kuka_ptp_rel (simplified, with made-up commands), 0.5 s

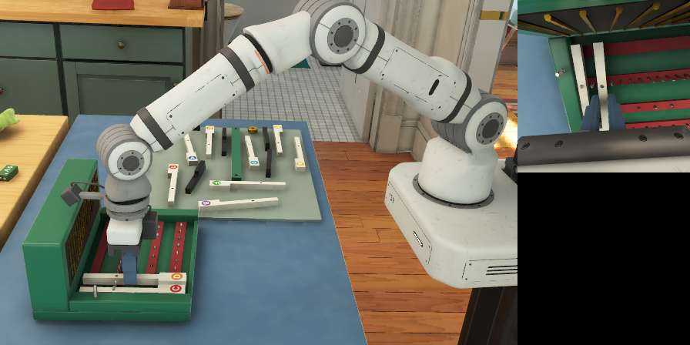R joints -17 55 67 0 58 23, 712 204 934, 0 0 -100, -10 -99 0, 11. Torso joints 551. Camera 647 1046 1571, -15 -87 -47, -99 14 5

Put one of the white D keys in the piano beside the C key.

PTP_REL {A1 0.01, A2 0.45, A3 -0.05, A4 -0.02, A5 -0.43, A6 0.00}
GRIP(20.5)
